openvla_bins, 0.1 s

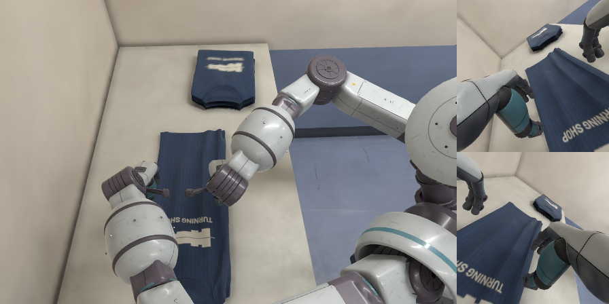R -32 122 1091, -1 59 81, -4 -81 59, 65, tips 21 15 153, 30 100 155, 6 101 154. L -245 127 1086, -1 60 80, 4 80 -60, 65, tips 21 -15 153, 30 -101 155, 6 -100 154. Base. Camera 1049, 0 -61 -79

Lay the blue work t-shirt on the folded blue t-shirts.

128 129 129 128 128 128 139 128 128 128 128 128 128 128 128 128 128 129 129 128 128 128 139 128 128 128 128 128 128 128 128 128 128 128 128
